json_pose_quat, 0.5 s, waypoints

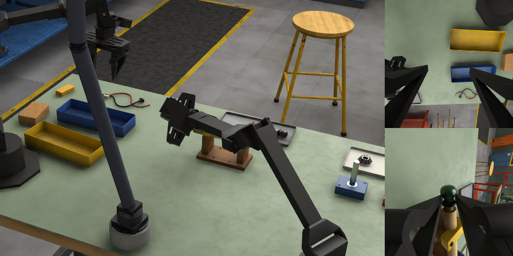R 424 71 80, 73 8 -68, 68 7 73, 20. L 277 264 267, 1 -2 -100, 3 100 -2, 66. Camera -1017 -684 1049, 76 39 -51, 48 -88 4
{"right": {"position": [0.424, 0.071, 0.080], "rotation": [0.264, 0.614, 0.682, 0.299], "gripper": 0.020}, "left": {"position": [0.277, 0.264, 0.267], "rotation": [0.003, 0.013, 1.000, -0.008], "gripper": 0.066}}

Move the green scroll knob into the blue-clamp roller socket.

{"right": {"position": [0.422, 0.085, 0.083], "rotation": [0.264, 0.612, 0.683, 0.298], "gripper": 0.015}, "left": {"rotation": [0.003, 0.014, 1.000, -0.008]}}
